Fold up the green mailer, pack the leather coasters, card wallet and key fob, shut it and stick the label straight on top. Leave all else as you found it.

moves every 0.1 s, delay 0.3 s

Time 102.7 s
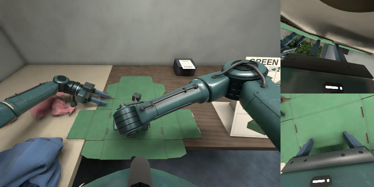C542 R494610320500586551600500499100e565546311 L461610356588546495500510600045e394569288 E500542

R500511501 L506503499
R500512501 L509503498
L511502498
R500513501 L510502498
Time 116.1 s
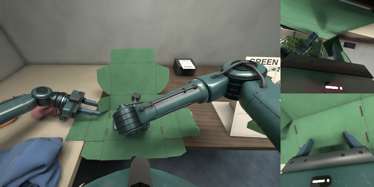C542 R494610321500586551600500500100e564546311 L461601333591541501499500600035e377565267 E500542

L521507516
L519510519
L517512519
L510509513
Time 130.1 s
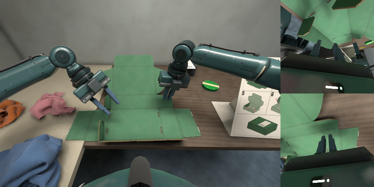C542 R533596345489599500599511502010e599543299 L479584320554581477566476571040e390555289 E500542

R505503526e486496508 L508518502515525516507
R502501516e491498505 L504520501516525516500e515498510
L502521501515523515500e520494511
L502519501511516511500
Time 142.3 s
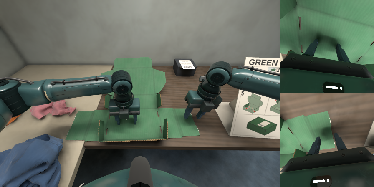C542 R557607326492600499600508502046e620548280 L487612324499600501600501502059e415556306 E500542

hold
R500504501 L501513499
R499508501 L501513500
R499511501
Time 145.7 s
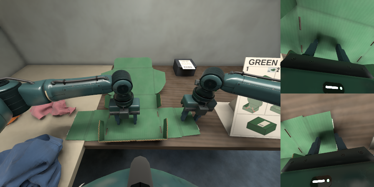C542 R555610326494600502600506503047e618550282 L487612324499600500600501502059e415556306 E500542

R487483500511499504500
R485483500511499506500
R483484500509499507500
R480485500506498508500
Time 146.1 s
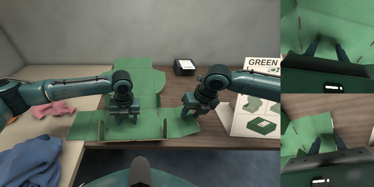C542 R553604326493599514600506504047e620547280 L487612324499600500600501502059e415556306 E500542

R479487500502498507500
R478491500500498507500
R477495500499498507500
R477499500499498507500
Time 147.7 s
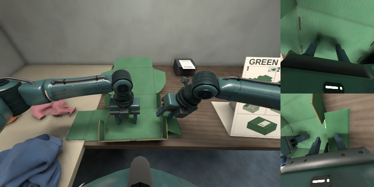C542 R526601325466591524594532512046e615551286 L487612324499600500600501502059e415556306 E500542

R521489502496502492500
R527487504495502490500
R528491504495502490500
R529495504495502490500
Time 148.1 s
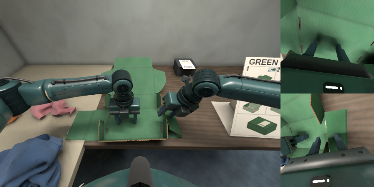C542 R529599325469593522595529510046e615550286 L487612324499600500600501502059e415556306 E500542

R528501504495502490500
R517514503495501492500
R504525503495501495500
R497532502495500496500e490509510
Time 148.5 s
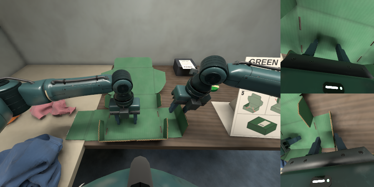C542 R540595326484597517599515506046e617546285 L487612324499600500600501502059e415556306 E500542

R496531501496500496500e488508511
R495522501497500497500
R495514501497501499500
R495509501497501499500
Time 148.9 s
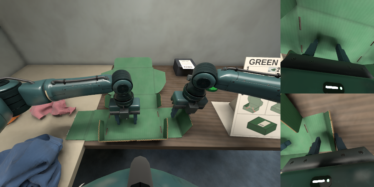C542 R542606326492599510600508504046e615548287 L487612324499600500600501502059e415556306 E500542

R495508501497500499500
hold
hold
R500501501
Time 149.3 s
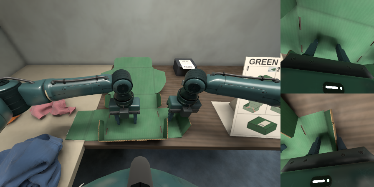C542 R540611326494600506600505503046e611550290 L487612324499600500600501502059e415556306 E500542

hold
R499502501
R497502502
R495502502
R494501502
R494502502
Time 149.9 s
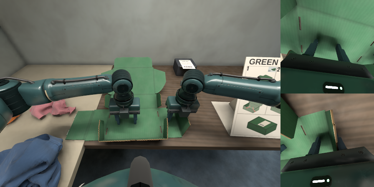C542 R540611326495600505600505503046e610550291 L487612324499600500600501502059e415556306 E500542

R496502502
hold
hold
R495495501502500502500
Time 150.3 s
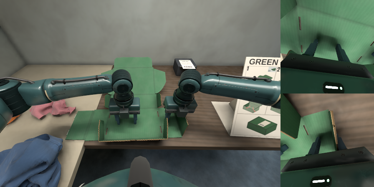C542 R537612327495600505600505503046e608551293 L487612324499600500600501502059e415556306 E500542

R493489501503499504500
R493486501504499505500
R493486501505499506500
R494488501507499507500
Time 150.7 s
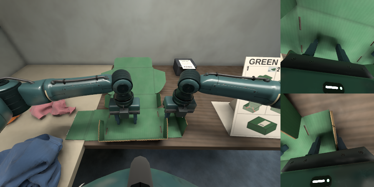C542 R537611327495600506600505503046e608550293 L487612324499600500600501502059e415556306 E500542

R494490501507499508503
R494492501505498509500
R494492501503498509506
R493491501501498510500
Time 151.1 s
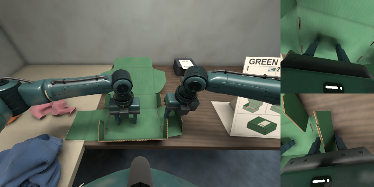C542 R535605327488598514599511504046e611549290 L487612324499600500600501502059e415556306 E500542

R493491500500498510500
R494495501
hold
hold
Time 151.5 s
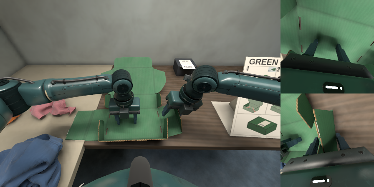C542 R533601326476595518597523507057e615549286 L487612324499600500600501502059e415556306 E500542

hold
R495497500499499506508
R492493500499498511516
R492491500499497513500
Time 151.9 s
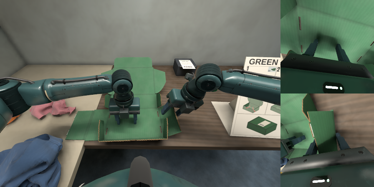C542 R532600326471594518596527508057e616549285 L487612324499600500600501502059e415556306 E500542

R492490500500497512512e508500490
R492490500500498512500e507498491
R492491500499498511509e505501493
R492492500499498511500e506504492
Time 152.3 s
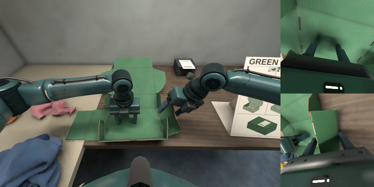C542 R530597326460590517592538510073e618550282 L487612324499600500600501502059e415556306 E500542

R491492501499498511507
R488494503499498511500
R485496506499498510500
R479501510499498510500
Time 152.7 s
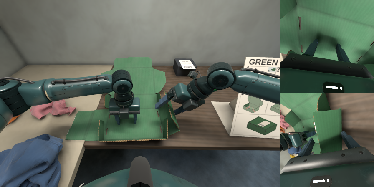C542 R527593325446583515584552513091e621551279 L487612324499600500600501502059e415556306 E500542

R477506512499498509500
R491504506500499504500 L502512501
R507500497500500498503 L501511501500500499500
R517502495500501495500 L500509501
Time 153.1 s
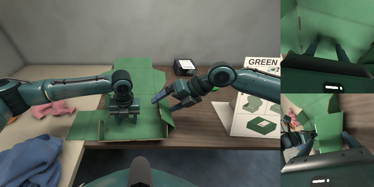C542 R522590327435575513576563514098e620553280 L487612324499600500600501502059e415556306 E500542

R519506499500501495500 L498504500500499499500
R515508501 L498495500
R511509501500500498500 L498484499
R508508500 L499475499e497485501
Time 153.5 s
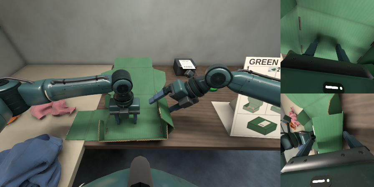C542 R522590327436575513577563514101e620553279 L487612324499600500600501502059e415556306 E500542

R507509500 L499474499500498500503
R505507501 L499474499499490500500
R503504500 L499475498498481500511
R501501500 L498475499497474500500
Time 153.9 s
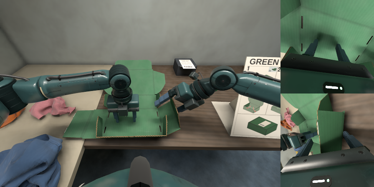C542 R527594327438577513579560514101e622553276 L487606323500600500600500503059e413553305 E500542

L498475499496470500508
L495476501496468499500
L490479503496468500507e492490497
L484485507496468500500e486491494
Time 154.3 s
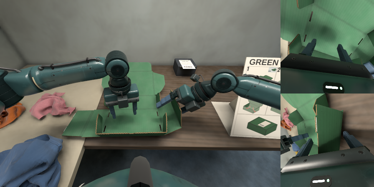C542 R529596327438577513579560514101e623554275 L486596323500600498596500527070e413548306 E500542

L480490510497469500508
L478496511497469500500
L477498511496468500508
L476500511496468500500
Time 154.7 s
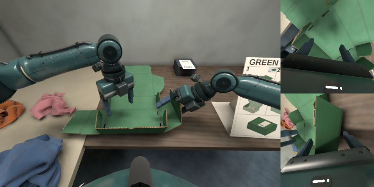C542 R529596327438577513579560514101e623554275 L482586324503600493574503567085e410544305 E500542

R500501500 L476500511497468500507
L477500512497468500500
L478500511497471500500
L486500507498482500500
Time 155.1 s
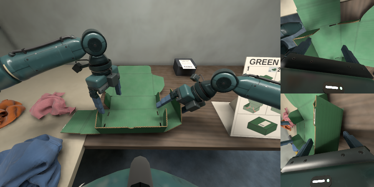C542 R529595327438577513579560514101e623554275 L473585329506599490536507593101e403544301 E500542

L495500502499493500500
hold
hold
hold
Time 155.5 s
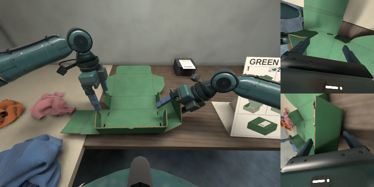C542 R529596327438577513579560514101e623554275 L464585333510599490498510599108e398544297 E500542

hold
R500499499
L500500499
hold
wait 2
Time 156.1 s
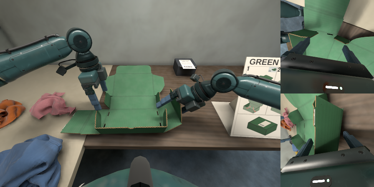C542 R529596327438577513579560514101e623554275 L464585333510599490497511599108e397544297 E500542

L498505507498500500500
L496510514495501500500
L496514515495501499500e507503505
L497515510497501499500
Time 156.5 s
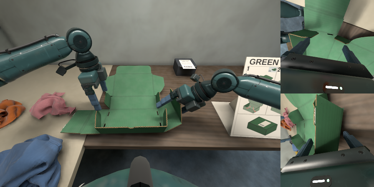C542 R529595327438577513579560514101e623554275 L464585333510599490497511599108e397544297 E500542

L498510500501500500500
L500506490504500501500
L501501482505500500500
L501500479504500500500
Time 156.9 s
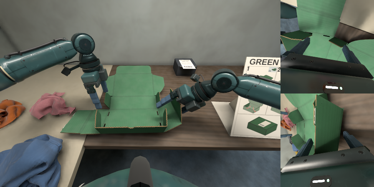C542 R529595327438578513579560514101e623554275 L463590338511598484498517599108e400546298 E500542

L500500479
L501501479499500500500
L501503480497500500500
L501507482
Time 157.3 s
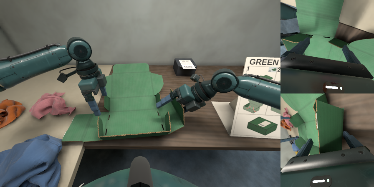C542 R529595327438577513579560514101e623554275 L463591332511599490498510599108e395546295 E500542

L500510487501500500500
L500512492504500500494
L500512496503501501500
L500511498500501501491
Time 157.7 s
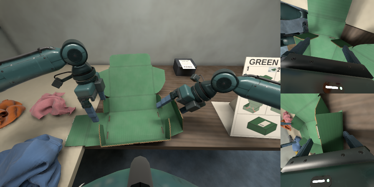C542 R529595327438577513579560514101e623554275 L463590324511599492498509600108e392547293 E500542

L500510500
L500510500496500500493
L500510501
L500511501496500500495
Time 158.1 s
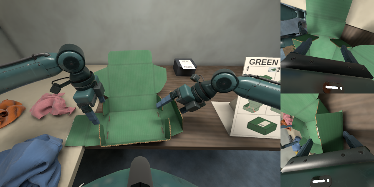C542 R529595327438577513579560514101e623554275 L463592323511599500498500600096e390547291 E500542

hold
L499511501496500501494
L499512501
L500512501496500500494
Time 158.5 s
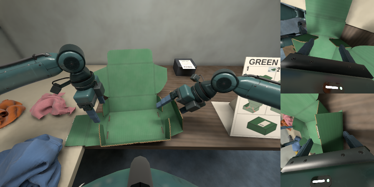C542 R529595327438577513579560514101e623554275 L463592323511599499498501600083e390547291 E500542

L500513501
L500512502496500500495
L499513502
L499513502496500501494
